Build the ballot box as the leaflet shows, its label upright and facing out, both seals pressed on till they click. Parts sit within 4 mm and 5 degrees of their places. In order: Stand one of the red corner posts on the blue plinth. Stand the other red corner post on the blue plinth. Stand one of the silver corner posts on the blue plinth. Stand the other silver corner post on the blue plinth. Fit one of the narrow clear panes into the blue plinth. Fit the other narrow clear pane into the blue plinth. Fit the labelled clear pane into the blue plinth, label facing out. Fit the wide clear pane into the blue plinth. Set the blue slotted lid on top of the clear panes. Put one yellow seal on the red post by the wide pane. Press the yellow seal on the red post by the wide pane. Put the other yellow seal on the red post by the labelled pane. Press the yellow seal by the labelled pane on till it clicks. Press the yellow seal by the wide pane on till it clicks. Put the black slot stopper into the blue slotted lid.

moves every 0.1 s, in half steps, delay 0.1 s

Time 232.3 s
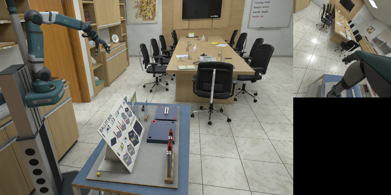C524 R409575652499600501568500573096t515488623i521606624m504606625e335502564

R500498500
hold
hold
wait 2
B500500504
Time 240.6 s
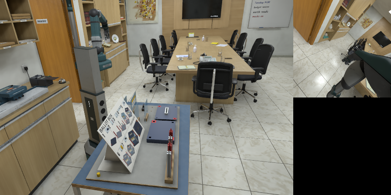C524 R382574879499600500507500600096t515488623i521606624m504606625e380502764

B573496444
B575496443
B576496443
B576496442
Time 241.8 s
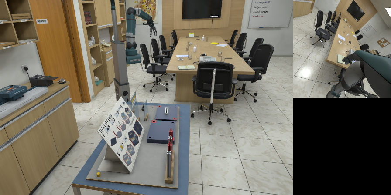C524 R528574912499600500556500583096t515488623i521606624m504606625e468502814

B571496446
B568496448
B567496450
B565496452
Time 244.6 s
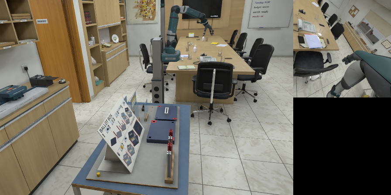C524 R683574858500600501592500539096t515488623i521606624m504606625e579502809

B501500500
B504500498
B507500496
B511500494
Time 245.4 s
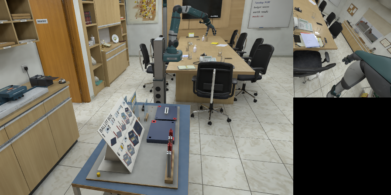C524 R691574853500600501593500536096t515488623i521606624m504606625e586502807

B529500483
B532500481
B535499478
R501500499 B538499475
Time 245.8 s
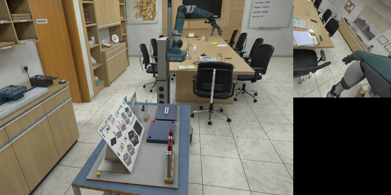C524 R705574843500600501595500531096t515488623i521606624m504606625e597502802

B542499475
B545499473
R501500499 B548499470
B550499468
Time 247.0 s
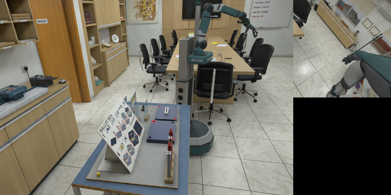C524 R772574773500600501600500502096t515488623i521606624m504606625e657502766

B570497457
B572497456
B573497454
B574497454
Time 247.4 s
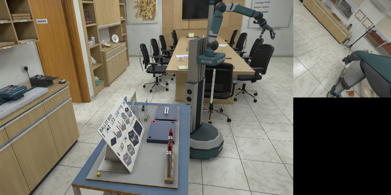C524 R794574736500600501599500488096t515488623i521606624m504606625e679502745

B575497453
B576496452
B576496452
B576496453
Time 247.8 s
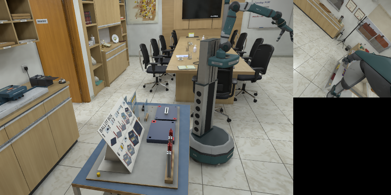C524 R812574694500600501597500474096t515488623i521606624m504606625e700502719

B577496453
B577496452
B578496453
B577496453
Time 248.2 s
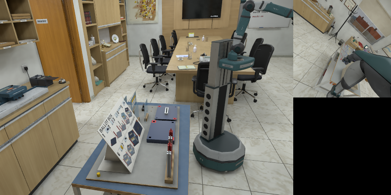C524 R825574648500600501592500460096t515488623i521606624m504606625e717502689

B577496453
B576496453
B575496454
B574497455
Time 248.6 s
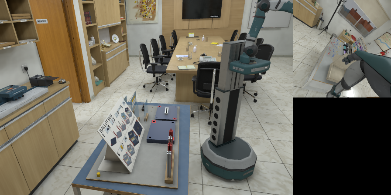C524 R830574601500600501585500447096t515488623i521606624m504606625e730502657

B573497457
B572497456
B571497457
B569497459
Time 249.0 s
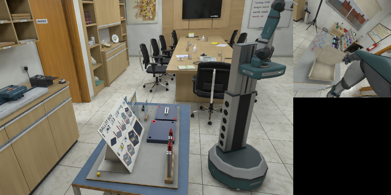C524 R829574555500600501577500436096t515488623i521606624m504606625e737502625

B567497460
B565497461
B563498462
B561498464
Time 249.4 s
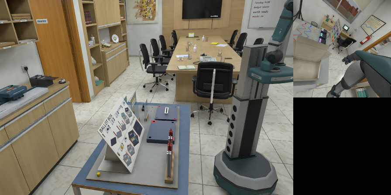C524 R822574514501600501568500426096t515488623i521606624m504606625e741502595

B559498465
B556498466
B554498468
B551499470
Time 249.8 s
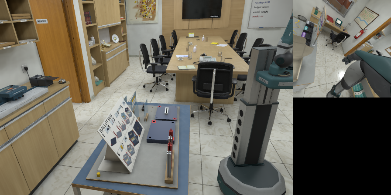C524 R812574479501600501559500419096t515488623i521606624m504606625e740502569

B548499472
B545499472
B543499474
B540499476
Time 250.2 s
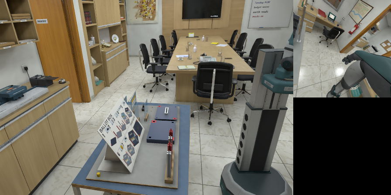C524 R801574451501600501551500414096t515488623i521606624m504606625e737502547

R500500500 B536499478
B533499480
B529500483
R501500502 B526500486
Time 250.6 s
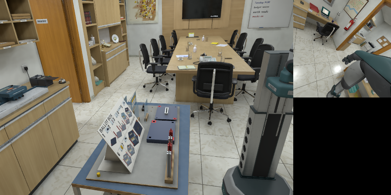C524 R790574430501600501545500411096t515488623i521606624m504606625e734502531

B523500486
B520500487
B515500490
B512500492
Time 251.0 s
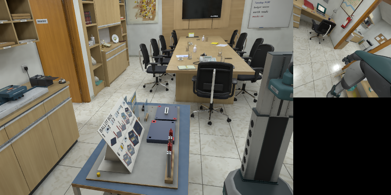C524 R784574418501600501541500409096t515488623i521606624m504606625e731502521

B508500493
B505500495
B502500496
B501500494
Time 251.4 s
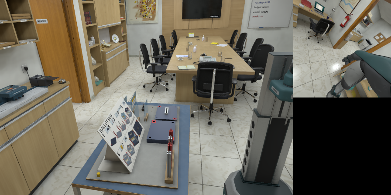C524 R781574413501600501540500408096t515488623i521606624m504606625e730502517

B502500489
B503500483
B505500478
R497500500 B506500473
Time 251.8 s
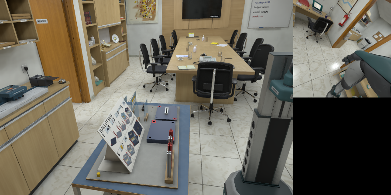C524 R777574411501600500537500407096t515488623i521606624m504606625e729502516

B508500468
B509500463
R499500499 B510499457
B511499452
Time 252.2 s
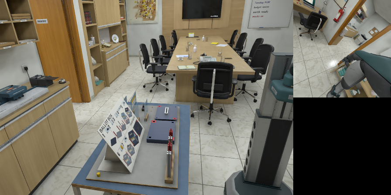C524 R764574404501600500528500404096t515488623i521606624m504606625e726502513

B513499448
B514499444
B515499439
R497500500 B515499436
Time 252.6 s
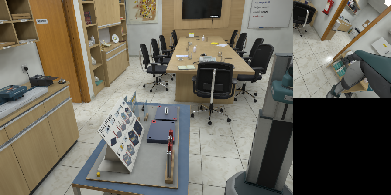C524 R740574395501600500513500401096t515488623i521606624m504606625e720502509

B516499432
B517499428
B518499425
B519498422
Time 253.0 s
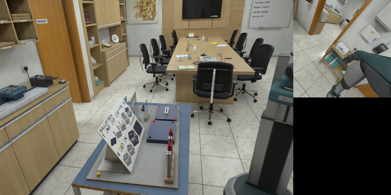C524 R708574389501600500492500400096t515488623i521606624m504606625e712502504

B519498419
B519498418
B520498418
B521498416
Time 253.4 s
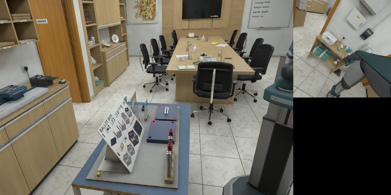C524 R674574390501600500472500404096t515488623i521606624m504606625e701502502

R496500500 B520498415
B520498414
B520498414
B521498414
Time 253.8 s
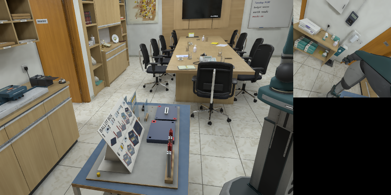C524 R634574400501600500448500414096t515488623i521606624m504606625e688502502

B520498415
B520498416
B520498417
B519498419
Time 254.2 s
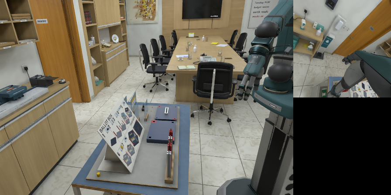C524 R594574424501600500426500433096t515488623i521606624m504606625e677502505

B518498421
B518498424
B518498427
B516498430
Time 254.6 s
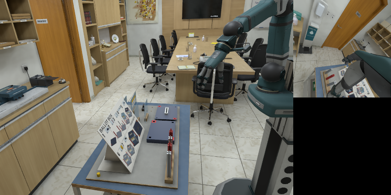C524 R568574451500600499412500453096t515488623i521606624m504606625e667502510

R501500502 B515498434
B515498437
B514498442
R499500501 B512498446
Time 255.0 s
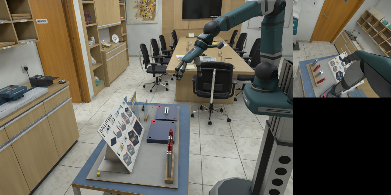C524 R551574479500600499404500471096t515488623i521606624m504606625e660502517

B511498450
B510498455
B509498460
R500500500 B508498465
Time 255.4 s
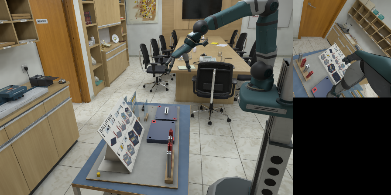C524 R542574502500600499401500486096t515488623i521606624m504606625e655502523

B507498470
B505499476
B504499482
R501500498 B503499486
